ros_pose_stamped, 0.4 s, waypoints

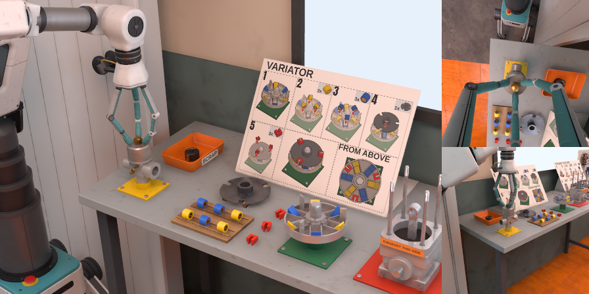R 493 80 142, 0 0 -100, 32 95 0, 28, tips 0 -21 199, 18 10 199, -18 10 199. Camera 1702 -989 952, -58 66 -47, 77 64 -5
pose: {position: {x: 0.4928, y: 0.0805, z: 0.1424}, orientation: {x: -0.165, y: -0.986, z: 0.000, w: 0.001}}
gripper: {position: 0.0283}
thumb: {thumb_x: 0.0000, thumb_y: -0.0209, thumb_z: 0.1994}
index: {index_x: 0.0177, index_y: 0.0102, index_z: 0.1993}
middle: {middle_x: -0.0176, middle_y: 0.0100, middle_z: 0.1990}

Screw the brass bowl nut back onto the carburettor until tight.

pose: {position: {x: 0.4926, y: 0.0803, z: 0.1427}, orientation: {x: 0.326, y: -0.945, z: -0.001, w: 0.003}}
gripper: {position: 0.0272}
index: {index_x: 0.0179, index_y: 0.0102, index_z: 0.1992}
middle: {middle_x: -0.0169, middle_y: 0.0102, middle_z: 0.1990}
